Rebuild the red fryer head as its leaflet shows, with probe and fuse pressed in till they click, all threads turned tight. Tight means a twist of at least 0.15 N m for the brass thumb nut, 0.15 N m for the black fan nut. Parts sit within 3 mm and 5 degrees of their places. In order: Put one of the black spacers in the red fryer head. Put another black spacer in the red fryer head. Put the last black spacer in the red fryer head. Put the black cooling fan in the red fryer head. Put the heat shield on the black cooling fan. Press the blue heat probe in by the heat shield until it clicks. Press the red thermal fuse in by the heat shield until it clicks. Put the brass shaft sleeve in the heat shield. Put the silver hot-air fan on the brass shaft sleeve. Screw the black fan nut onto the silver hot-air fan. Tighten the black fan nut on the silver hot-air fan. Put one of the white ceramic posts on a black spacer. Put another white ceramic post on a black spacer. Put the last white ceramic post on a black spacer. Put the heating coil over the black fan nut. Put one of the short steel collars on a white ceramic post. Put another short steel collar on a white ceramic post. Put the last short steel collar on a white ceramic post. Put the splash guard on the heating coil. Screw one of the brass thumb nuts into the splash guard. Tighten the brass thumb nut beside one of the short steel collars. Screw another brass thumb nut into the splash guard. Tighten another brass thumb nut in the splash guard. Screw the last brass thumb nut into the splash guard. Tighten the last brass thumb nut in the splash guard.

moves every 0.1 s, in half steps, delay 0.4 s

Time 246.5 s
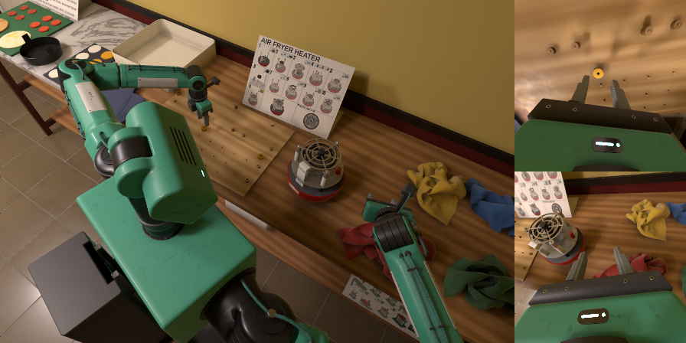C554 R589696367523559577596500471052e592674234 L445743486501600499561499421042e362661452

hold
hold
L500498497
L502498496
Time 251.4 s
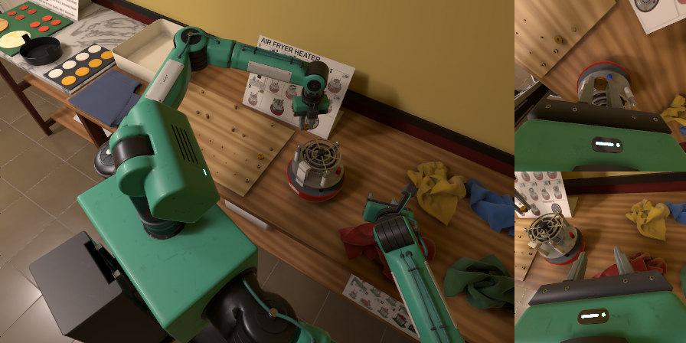C554 R589696367523559577596500471052e591673234 L548705442500600500598500519023e459640458

L535520485500490497500
L512526495500496497500
L500518500500498500500
hold
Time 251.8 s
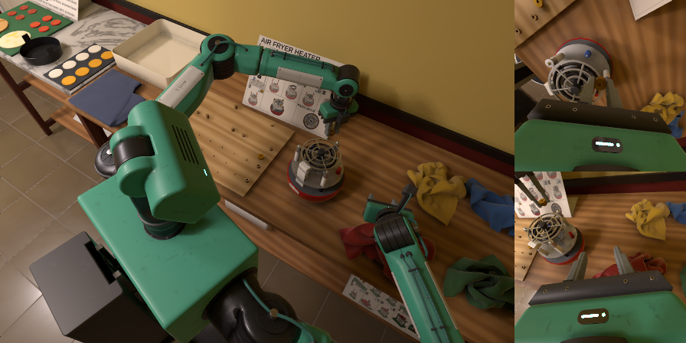C554 R589696367523559577596500471052e591673234 L567704434499600501594501535023e476640448

hold
L496498498
L496500498501500499500
L494502500
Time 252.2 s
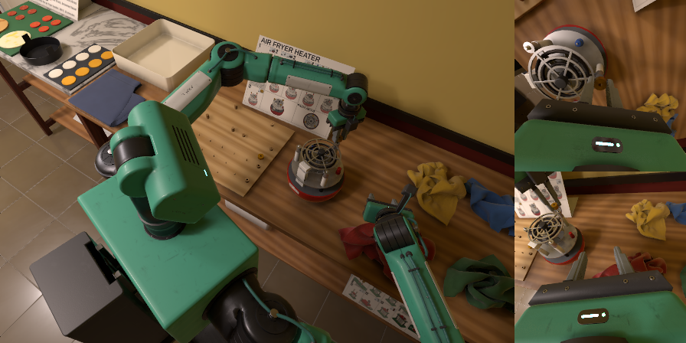C554 R589696367523559577596500471052e591673234 L570708433499600500592501539023e479643446

L494506500500500497500
L494508500500500497500
L496510498
hold
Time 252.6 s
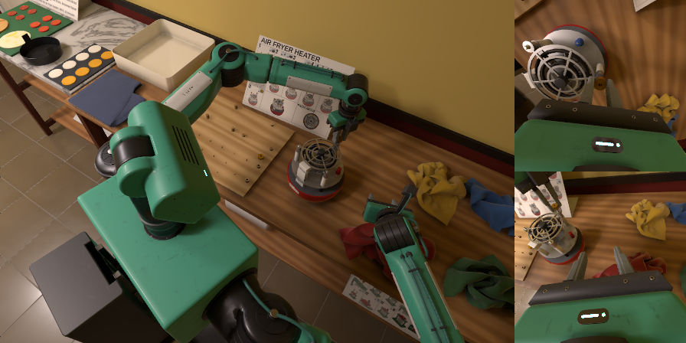C554 R589696367523559577596500471052e591673234 L570709433500600501592500539023e478643447

hold
L497502500500542500500e506506498
L497502500500586500500
L497502500500606500500
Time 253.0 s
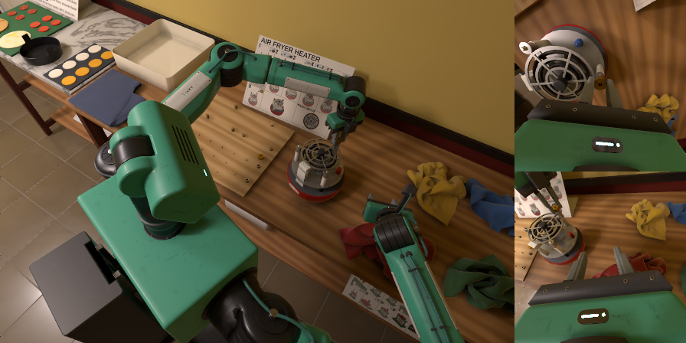C554 R589696367523559577596500471052e591673234 L570710433501600501592499539022e478644447

L497502500500608500500e501516501
L497502500500608500500
L499502499500608500500e501508499
L499502499500608500500
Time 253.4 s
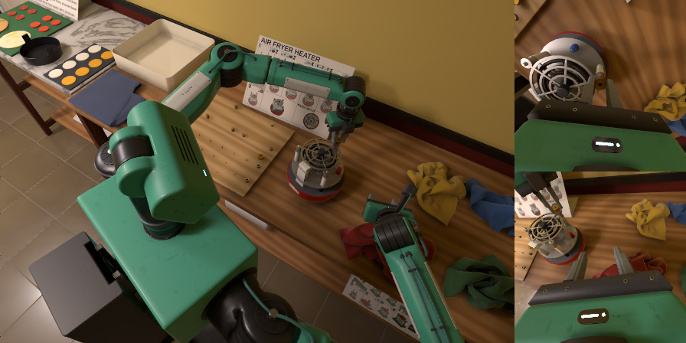C554 R589696367523559577596500471052e591673234 L570710433501600500600499501022e477645448

L499502499500608500500
L499502499500608500500
L499502499500608500500e506514498
L497502497500608500500
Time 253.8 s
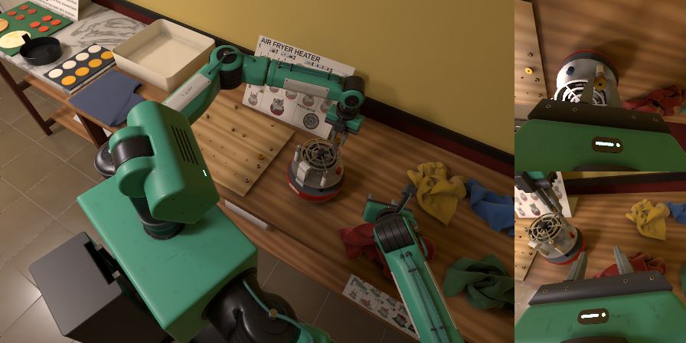C554 R589696367523559577596500471052e591673234 L570710433501600499572499431022e477647448

L497502497500608500500e507508496
L499502496500608500500
L499502496500608500500
L499502496500610500500e509510495
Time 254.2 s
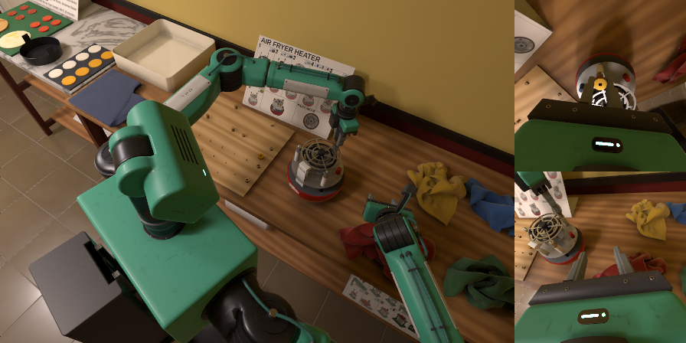C554 R589696367523559577596500471052e591673234 L570710433501600499503499400022e477649448

L499502496500610500500
L496500496500608500500
L496500496500608500500e507508496
L496500496499608501500
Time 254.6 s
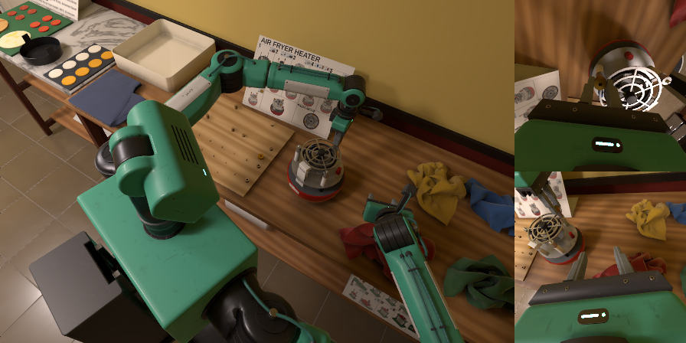C554 R589696367523559577596500471052e591673234 L570710433500600498432499427022e478651448

L496500496500608500500
L496500496500608500500e507506496
L496500496499608501500
L496500496499608501500
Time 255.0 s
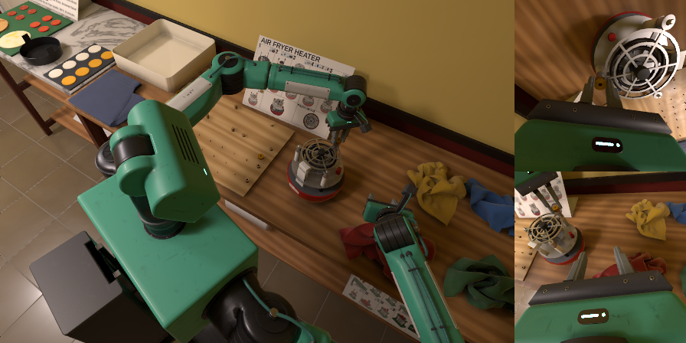C554 R589696367523559577596500471052e591673234 L570710433499600499400499496022e478652448

L496500496500608503500e506506495
L495500497501610501500
L495500497501602501500
L495500497500566503500e504504496
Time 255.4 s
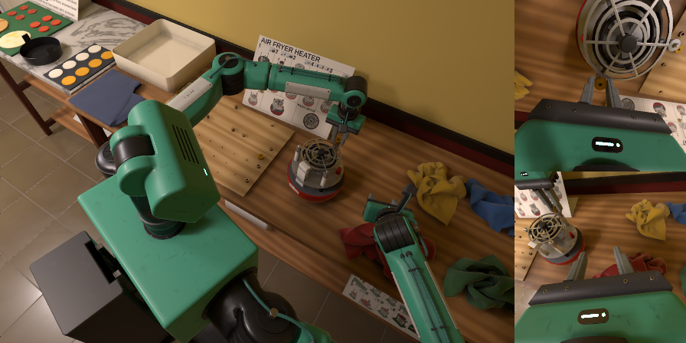C554 R589696367523559577596500471052e591673234 L570710433499600500425499567022e478653448

hold
hold
hold
L495500497501502501510
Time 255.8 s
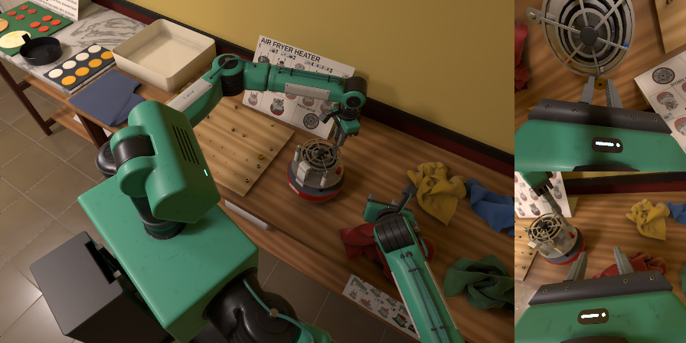C554 R589696367523559577596500471052e591673234 L570710433500600501489499599022e478654448

L495500497501502501509
hold
hold
L496500501500474500500
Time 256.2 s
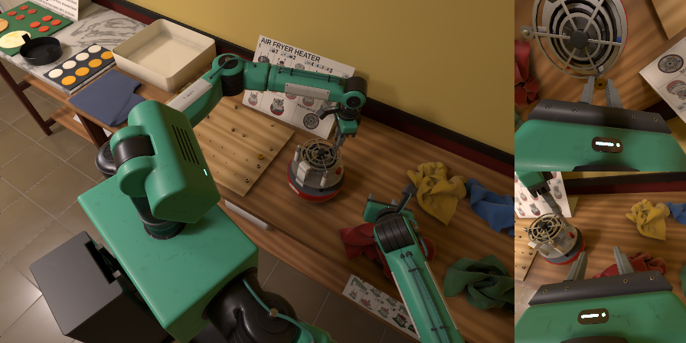C554 R589696367523559577596500471052e591673234 L570710433500600501493499600024e478653448

L496498501500430500500e504500496
L497498500499398499500
L499498499499388499500e504498496
L496498498500388500500
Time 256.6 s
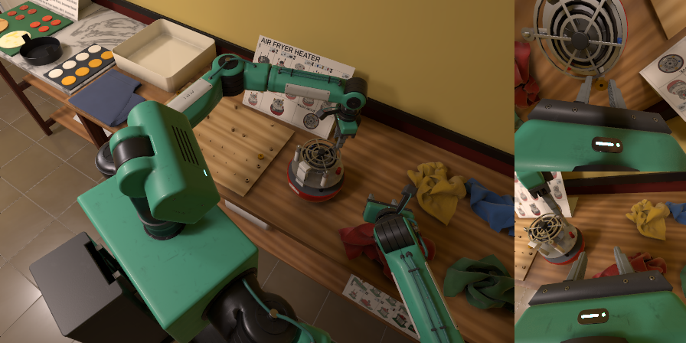C554 R589696367523559577596500471052e591673234 L570711432499600502493498600031e478653448

L497496500500388500500e506492495
L497498500500386500500
L497498500500386500500
L497498500500386500500e503496497
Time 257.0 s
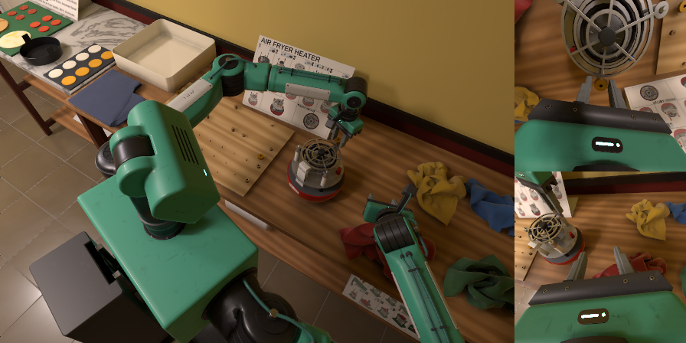C554 R589696367523559577596500471052e591673234 L570711432498600500429499570031e479653448

L497498500501386499500
L497496500501386499500
L497498500500386500500e503500497
L497498500499386499500
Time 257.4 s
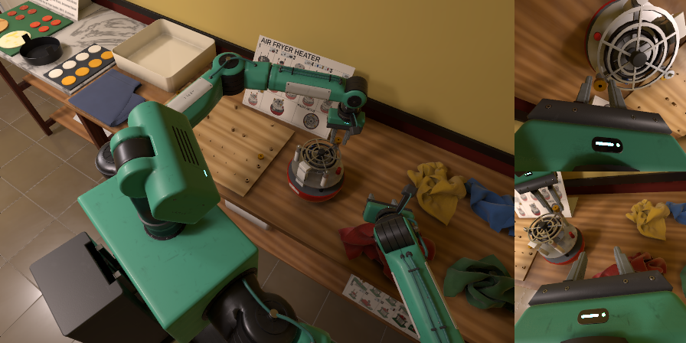C554 R589696367523559577596500471052e591673234 L570711432498600499400498495031e478652448

L497498500499386499500e501494499
L496498501500386500500
L496496501500386500500e503492497
L497496500500386500500
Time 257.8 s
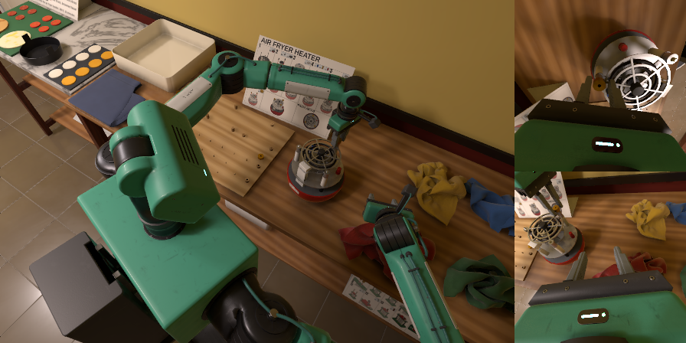C554 R589696367523559577596500471052e591673234 L570711432500600499436499423031e478651448

L497498500499386499500e503492497
L497500500499388499500
L497498503501388499500
L496498501500386500500e507488493
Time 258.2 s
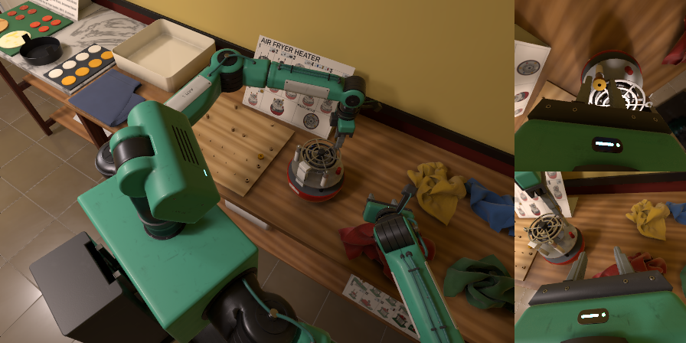C554 R589696367523559577596500471052e591673234 L570710432501600499514499401031e477649448

L497498500500386500500
L497496500500386500500
L497498500499386499500e506494495
L496498501500386497500
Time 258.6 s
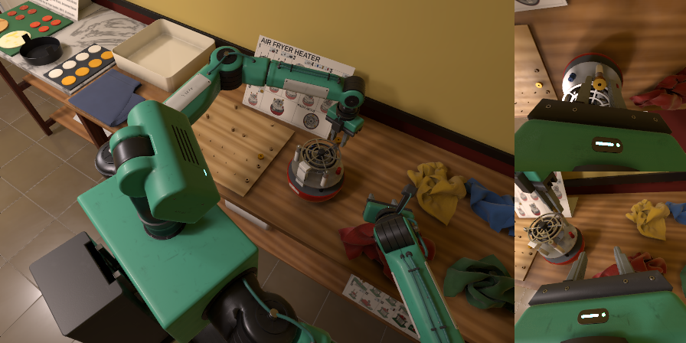C554 R589696367523559577596500471052e591673234 L570711433502600500582499443031e477646448

L496498501501386499500e506488492
L494496500500386500500
L496496498500386500500e508490491
L497498500500412500500
